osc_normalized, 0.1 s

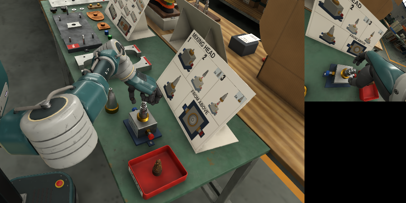R 551 -6 157, 0 0 -100, 99 -10 0, 49, tips 15 15 124, 24 79 125, 6 80 125, -10 41 66, -22 39 60. Camera 421 -574 723, 20 69 -70, 98 -21 7

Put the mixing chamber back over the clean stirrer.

[-0.051, 0.059, 0.048, -0.001, -0.002, 0.064, -0.20, 0.000, -0.015, 0.000, 0.000, 0.012, 0.000, 0.000, 0.012, 0.000, 0.000, 0.000, 0.000, 0.000, 0.000, 0.000]
